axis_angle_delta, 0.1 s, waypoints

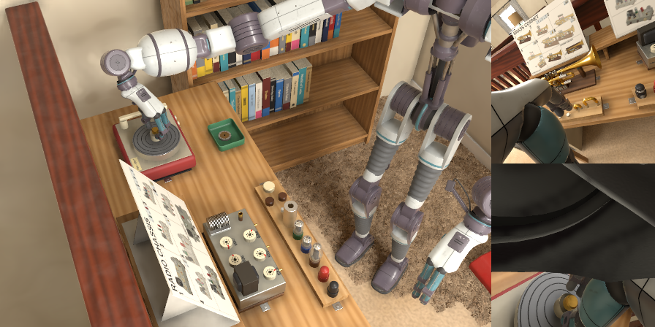R 644 -608 139, 2 -1 -100, -3 100 -1, 34, tips 21 30 153, 33 85 155, 9 85 154. L 557 356 212, 0 0 -100, -100 0 0, 119, tips 21 14 152, 30 -130 154, 6 -130 154. Base. Camera 1369 478 1404, -48 -45 -75, -68 73 0

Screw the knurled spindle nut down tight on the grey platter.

right position: -0.2 -0.1 0.1; rotation: -0.07 0.36 0.93 2.3; gripper: 3.5; thumb: 0.0 0.0 0.0; index: 0.0 0.0 0.0; middle: 0.0 0.0 0.1
left position: 0.0 0.0 0.0; rotation: -0.91 0.40 -0.07 0.3; index: 0.0 0.0 0.0; middle: 0.0 0.0 0.0
base: 0.0 0.0 0.0
